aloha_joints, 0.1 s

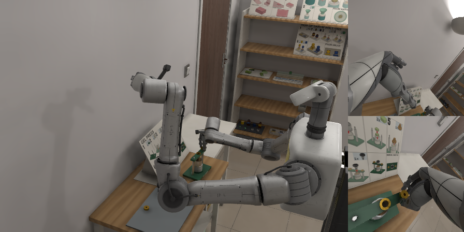R joints 20 38 -12 93 6 -92 72, 628 -518 149, 0 1 -100, 51 -86 -1, 20, tips 15 32 134, 26 69 135, 6 67 135, -11 45 61. L joints 71 35 3 105 74 -87 73, 652 109 767, -4 -89 -45, -98 13 -15, 104, tips 9 10 133, 25 -112 135, 7 -113 135, -11 -113 131. Torso joints 856. Base. Camera 101 1242 1252, 34 -83 -44, -92 -39 3
[1.241, 0.615, 0.049, 1.832, 1.298, -1.524, 1.280, 1.00, 0.009, 0.010, 0.133, 0.025, -0.112, 0.135, 0.007, -0.113, 0.135, -0.011, -0.113, 0.131, 0.343, 0.661, -0.209, 1.618, 0.112, -1.607, 1.252, 0.19, 0.015, 0.032, 0.134, 0.026, 0.069, 0.135, 0.006, 0.067, 0.135, -0.011, 0.045, 0.061, 0.856, 0.000, 0.000, 0.000]

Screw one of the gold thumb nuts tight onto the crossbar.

[1.240, 0.615, 0.050, 1.834, 1.298, -1.524, 1.282, 1.00, 0.009, 0.010, 0.133, 0.025, -0.112, 0.135, 0.007, -0.113, 0.135, -0.011, -0.113, 0.131, 0.470, 0.547, -0.193, 1.436, -0.045, -1.861, 1.568, 0.05, 0.015, 0.043, 0.131, 0.024, 0.063, 0.133, 0.006, 0.061, 0.132, -0.011, 0.047, 0.060, 0.856, 0.000, 0.000, 0.000]
